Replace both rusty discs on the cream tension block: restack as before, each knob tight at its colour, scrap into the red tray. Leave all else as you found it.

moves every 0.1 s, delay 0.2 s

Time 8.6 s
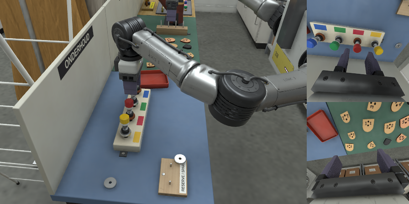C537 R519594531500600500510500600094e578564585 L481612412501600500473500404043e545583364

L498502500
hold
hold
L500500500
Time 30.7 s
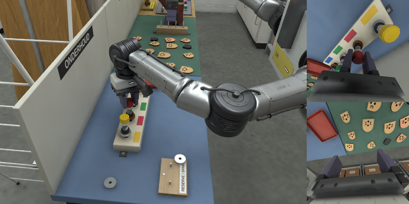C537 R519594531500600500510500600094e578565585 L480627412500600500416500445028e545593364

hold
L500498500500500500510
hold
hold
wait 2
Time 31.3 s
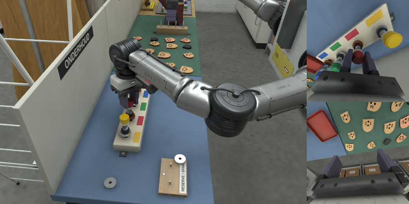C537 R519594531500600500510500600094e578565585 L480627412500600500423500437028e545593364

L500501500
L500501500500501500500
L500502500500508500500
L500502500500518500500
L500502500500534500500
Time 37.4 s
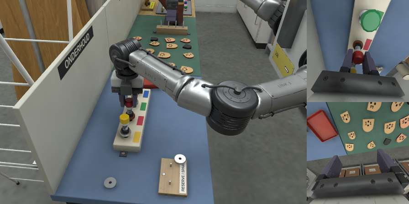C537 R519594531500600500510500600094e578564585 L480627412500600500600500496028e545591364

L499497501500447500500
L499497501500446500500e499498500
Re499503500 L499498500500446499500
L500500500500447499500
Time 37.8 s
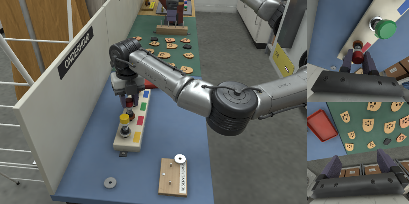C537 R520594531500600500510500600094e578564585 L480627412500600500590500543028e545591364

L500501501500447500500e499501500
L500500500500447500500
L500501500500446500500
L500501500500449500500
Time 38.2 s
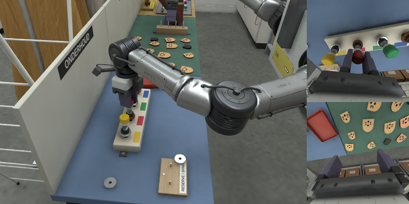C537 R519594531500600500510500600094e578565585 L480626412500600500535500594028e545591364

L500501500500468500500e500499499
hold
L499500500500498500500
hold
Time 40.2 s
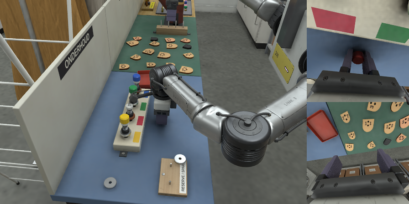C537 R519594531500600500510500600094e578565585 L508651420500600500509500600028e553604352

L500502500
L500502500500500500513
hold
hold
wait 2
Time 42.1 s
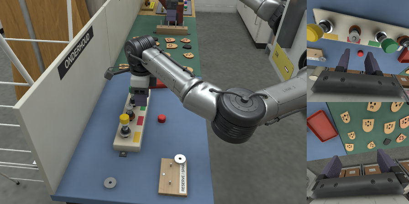C537 R519594531500600500510500600094e578564585 L488624414500600500509500600041e548592358

L491524497
L499535500
L500537500
L500528500
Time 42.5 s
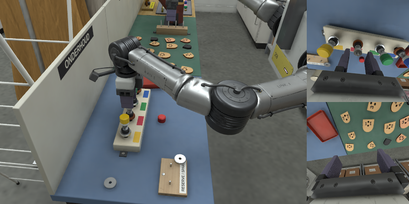C537 R519594531500600500510500600094e578565585 L480627412500600500509500600041e545591364

L500519500
L500509500
hold
hold
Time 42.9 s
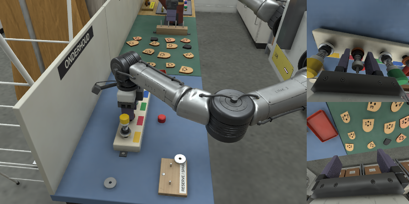C537 R519594531500600500510500600094e578565585 L480638412500600500509500600041e545597363

hold
hold
L500500500500500500460
hold
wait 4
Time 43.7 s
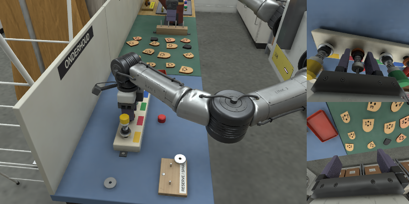C537 R519594531500600500510500600094e578565585 L480638412500600500509500600036e545597363

hold
hold
L500497500
L500493500
L500485500
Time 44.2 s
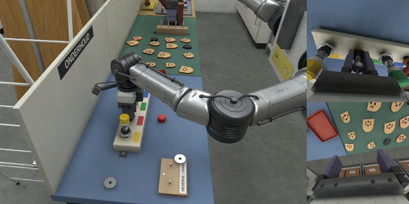C537 R519594531500600500510500600094e578565585 L480638412500600500509500600024e545597363

L500478500
L499473500
L499470500
L503473499
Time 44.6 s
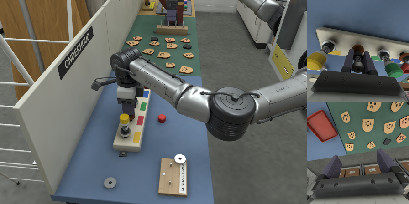C537 R519594531500600500510500600094e578565585 L480633412500600500509500600024e545595363

L510481497
L519494492
L526509489
L531520487e517509469
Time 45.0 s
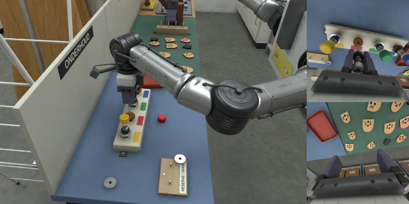C537 R519594531500600500510500600094e578565585 L482621411500600500509500600024e546590361

L533526486
L533530486
L532533487
L527533490
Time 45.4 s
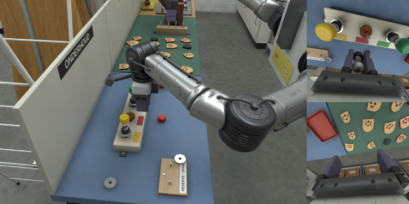C537 R519594531500600500510500600094e578565585 L493628407499600499509501600024e552594351

L519533492
L511530496
L504525498
L501519500
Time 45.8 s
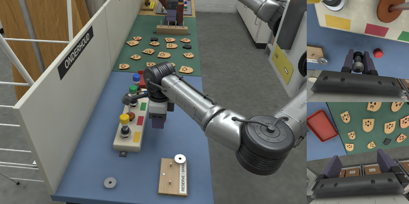C537 R519594531500600500510500600094e578565585 L505642402500600500509500600024e560600342

L499513500
L499508500
hold
L500502500
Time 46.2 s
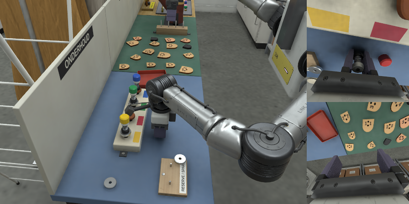C537 R519594531500600500510500600094e578565585 L506651402500600500509500600024e561604341

hold
hold
L501502500500500500525
hold
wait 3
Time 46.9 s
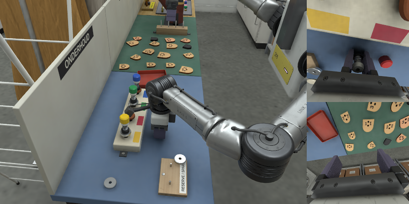C537 R519594531500600500510500600094e578565585 L506651402500600500509500600027e561604341

hold
L499499500
hold
L500495500
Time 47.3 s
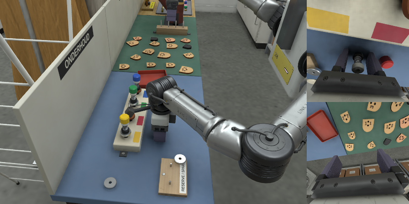C537 R519594531500600500510500600094e578565585 L506652402500600500509500600049e561604341

L500488500e499493500
L500477500e499487499
L499466500
L496459501
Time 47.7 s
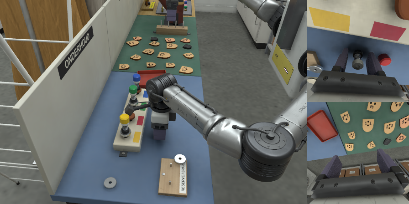C537 R519594531500600500510500600094e578565585 L506648402500600500509500600049e561603341

L491458504
L481461508
L468467513
L459473517
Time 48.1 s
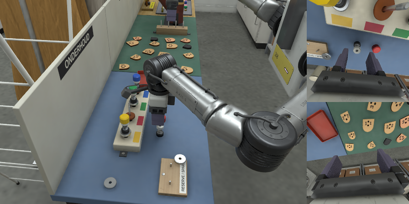C537 R519594531500600500510500600094e578565585 L503632403500600500509500600049e559597343

Re500500500 L455479519e474485540
L460489517e479489537
L470502513e484497529
L482517507e491507517
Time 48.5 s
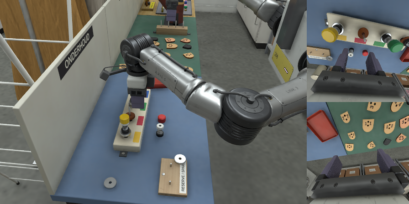C537 R519594531500600500510500600094e578565585 L486621410500600500509500600049e549591356

L492528503e497511505
L498537500500500500500e501518499
L501534499e502517497
L501529500e501512498
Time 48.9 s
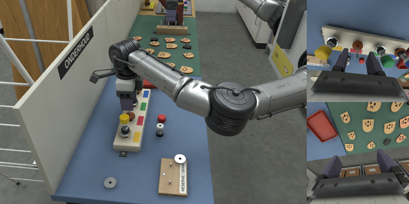C537 R519595531500600500510500600094e578565585 L480629412500600500509500600049e545592364

L500522500
L500511500
hold
hold
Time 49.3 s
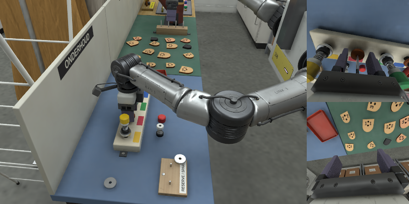C537 R519594531500600500510500600094e578565585 L480640412500600500509500600049e545598363

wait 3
L500500500500500500460
L500500500500500500460
L500500500500500500460
hold
hold
L500500500500500500460
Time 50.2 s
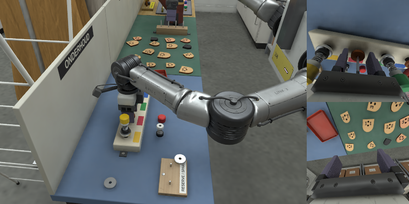C537 R519594531500600500510500600094e578565585 L480640412500600500509500600049e545598363

hold
hold
L500495500
L499487500
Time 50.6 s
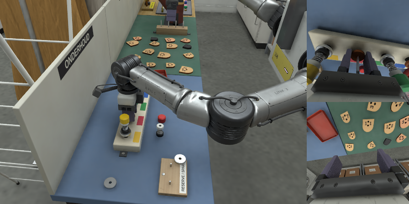C537 R519594531500600500510500600094e578565585 L480640412500600500509500600034e545598363

L499477500
L500469500
L500464501
L500463501
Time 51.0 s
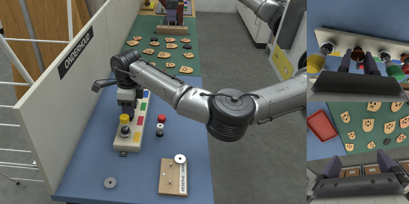C537 R519594531500600500510500600094e578565585 L480634412500600500509500600034e545596363

L502467511
L505473528500498500500
L508482544500497500500e491487524
L510489553500497500500
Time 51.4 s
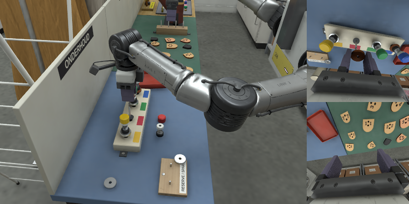C537 R519594531500600500510500600094e578565585 L480619415500600500509500600034e544590365

L511496556500497500500
L511501555500496500500
L511504555500496500500
L511507555500496500500
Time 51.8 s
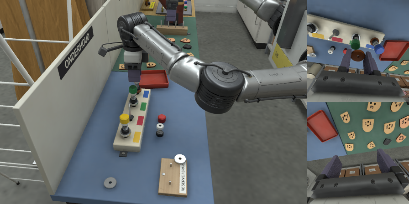C537 R519594531500600500510500600094e578565585 L484615437500600500504500600034e540586377

L510510554501496500500e494503539
L510514553501495500500e496504539
L510519551500495500500e498507539
L510523550500496500500e499508540
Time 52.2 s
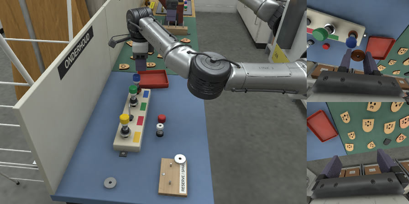C537 R519594531500600500510500600094e578566585 L489620463500600500497500600034e536588397

L509530545500497500500
L507536537500497500500
L505536525
L503529512
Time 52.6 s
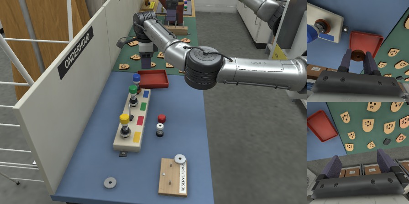C537 R519594531500600500510500600094e578565585 L492629480501600500492500600034e536591410

L500518504501499501500
L500508500
hold
L500499500
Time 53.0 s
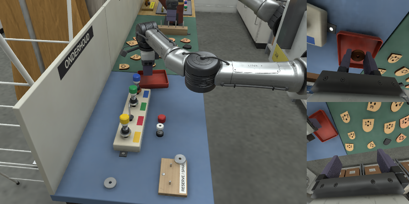C537 R519594531500600500510500600094e578565585 L493640485500600500490500600034e536598416

hold
hold
hold
L500507500
L500514500
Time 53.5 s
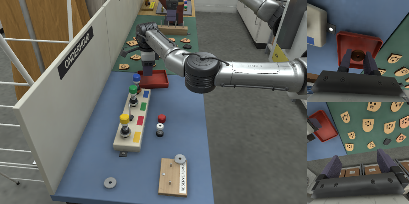C537 R519594531500600500510500600094e578565585 L493640485500600500490500600034e536598415

L500520500
L500521500
L500518500
L500511500
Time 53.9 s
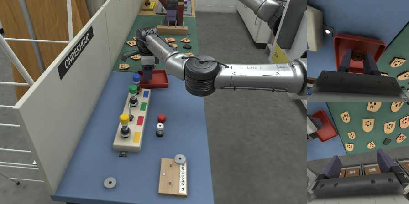C537 R519594531500600500510500600094e578565585 L493646485500600500490500600034e537601415

L500505500
hold
L500501500
hold
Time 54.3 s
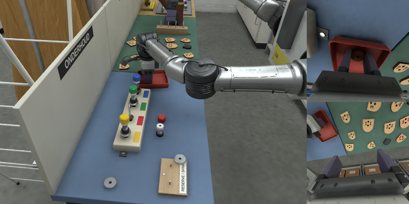C537 R519594531500600500510500600094e578565585 L493650485500600500490500600034e537604416

L500501500500500500517
hold
hold
hold
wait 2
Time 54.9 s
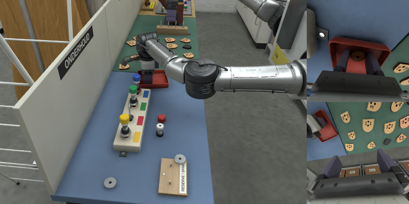C537 R519594531500600500510500600094e578565585 L493650485500600500490500600049e537604416

L500498500
L500491500
L500482500
L499469499e497480501
L499459497
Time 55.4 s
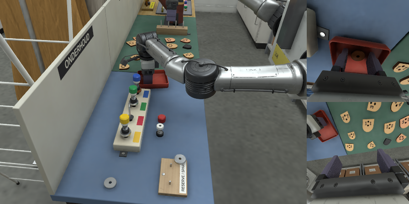C537 R519594531500600500510500600094e578565585 L493649485500600500490500600051e537603416

L497453489500501500500
L496454478
L494459466500501500500
L492465458500502500500
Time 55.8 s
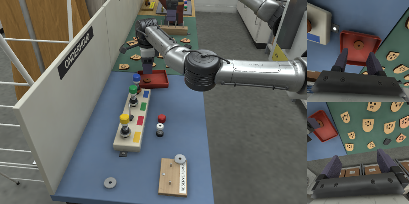C537 R519594531500600500510500600094e578565585 L492631482500600500491500600051e536592412

L491473452e500485463
L491479450499502499500e503487461
L490484447499502499500
L490486447500502500500
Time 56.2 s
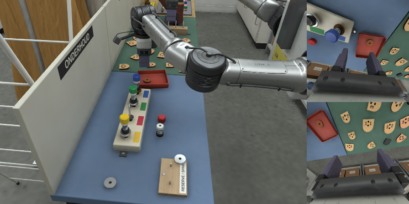C537 R519594531500600500510500600094e578565585 L490618467500600501493499600051e536587400

L490490446500502500500
L490493445500502500500
L490496445500502500500
L490497445500503500500e511497466
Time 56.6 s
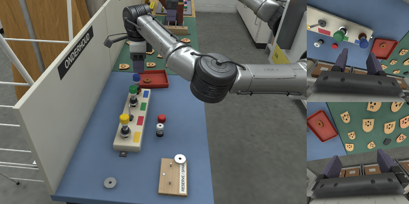C537 R519594531500600500510500600094e578565585 L486612444500600500496500600051e538585384

L490500445
L489501445499502500500
L489503445499502500500
L490505446500503500500
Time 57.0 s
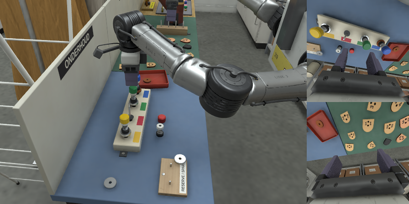C537 R519594531500600500510500600094e578566585 L482611421500600501500499600051e543584370

L490507445
L490509446500502500500e510500480
L490512447500502500500
L490515447499502500500
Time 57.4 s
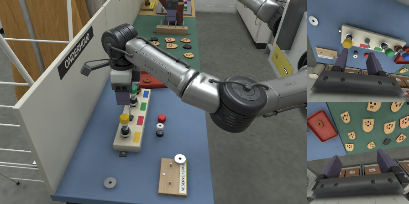C537 R519594531500600500510500600094e578566585 L478613398500600500503500600051e547586360

L490519448499502500500
L491521449500502500500
L491526452500502501500
L492532456500502501500
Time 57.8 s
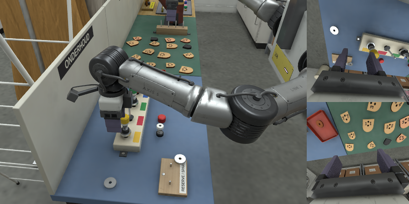C537 R519594531500600500510500600094e578565585 L474619376501600500506500600051e551588353

L493537464
L495540472499501500500
L497534485
L499525494
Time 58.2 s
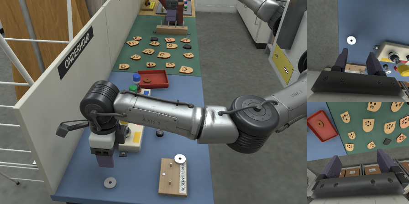C537 R519594531500600500510500600094e578565585 L470634356500600501509499600051e552595352

L499512498
L500504499
hold
hold
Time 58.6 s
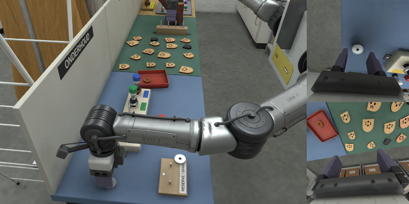C537 R519594531500600500510500600094e578565585 L470643353500600500509500600051e552598352

hold
L500505500e499498500
L500511500
L500516500
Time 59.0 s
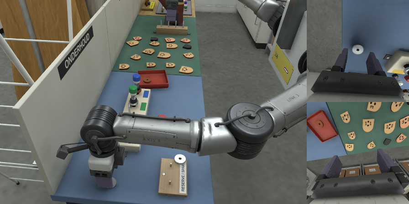C537 R519594531500600500510500600094e578565585 L470644353500600500509500600051e552598352

L501518500
L500515500
L500510500
hold
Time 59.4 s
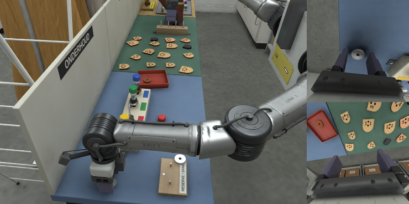C537 R519594531500600500510500600094e578565585 L470650353500600500509500600051e552600352

L500501500
hold
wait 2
L500500500500500500460
L500500500500500500460
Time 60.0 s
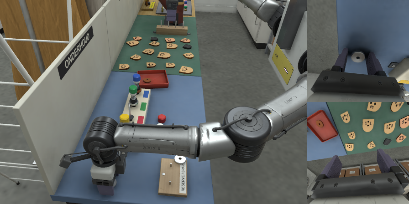C537 R519594531500600500510500600094e578565585 L470651353500600500509500600051e552601352

L500500500500500500460
hold
L500500500500500500460
L500500500500500500465
hold
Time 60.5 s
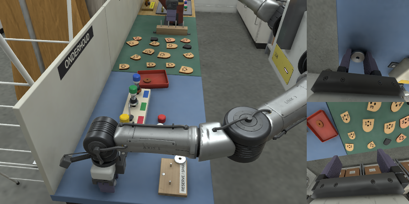C537 R519594531500600500510500600094e578565585 L470651353500600500509500600035e552601352

hold
L500496500
L500489500
L500476502
L500464505
